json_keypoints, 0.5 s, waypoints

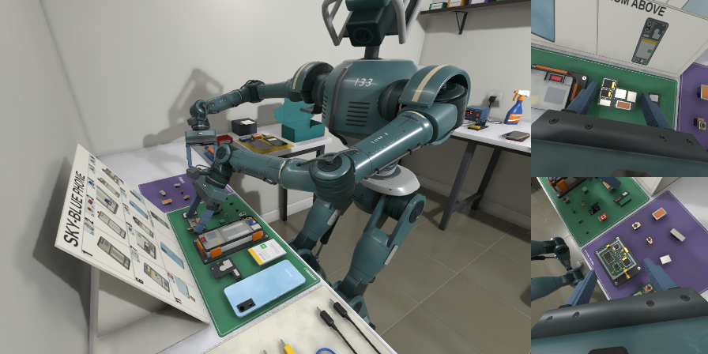R 461 -334 84, 22 53 -82, 93 -38 1, 83. L 577 -82 25, 59 0 -81, 0 -100 0, 75. Base. Camera 696 536 454, -45 -77 -45, -86 51 -2
{"right": {"points": [434.4, -397.2, 182.4, 413.3, -314.3, 83.7, 508.7, -353.2, 84.3]}, "left": {"points": [505.6, -82.4, 121.9, 576.7, -129.8, 25.1, 576.3, -34.6, 25.0]}, "base": [0.0, 0.0, 0.000]}

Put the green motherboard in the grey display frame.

{"right": {"points": [434.7, -397.2, 182.5, 413.5, -314.3, 83.9, 508.9, -353.2, 84.5]}, "left": {"points": [504.8, -82.1, 119.7, 576.7, -128.2, 23.6, 576.4, -36.0, 23.3]}, "base": [-0.1, -0.2, 0.000]}
